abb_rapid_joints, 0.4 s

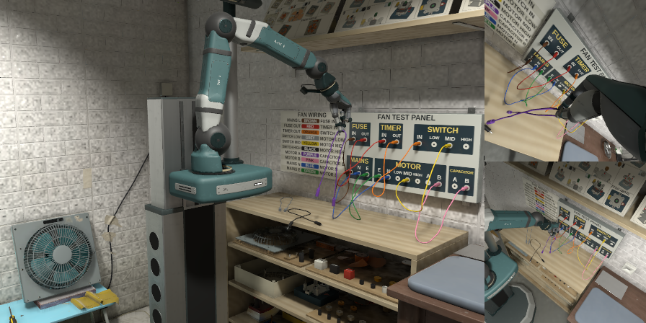R joints -70 -1 115 29 -13, 220 455 360, 13 -4 -99, 18 98 -1, 0, tips 15 40 125, 17 52 126, 6 44 65. Torso joints 660. Base. Camera 1157 -831 457, -75 65 -14, 66 75 -1
MoveAbsJ [-69.8,-0.8,115.4,28.6,-12.7], vmax, fine, tool0;
g_MoveTo 0.0;
Set_thumb [15.3,40.0,125.2];
Set_index [16.6,52.2,125.8];
Set_middle [6.1,44.3,64.6];
Set_torso [660.2];
Set_base [0.0,0.0,0.0];

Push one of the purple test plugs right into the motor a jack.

MoveAbsJ [-63.2,2.7,112.3,27.3,-13.2], vmax, fine, tool0;
g_MoveTo 0.5;
Set_thumb [16.1,50.5,122.1];
Set_index [18.4,42.7,122.8];
Set_middle [6.1,45.3,62.6];
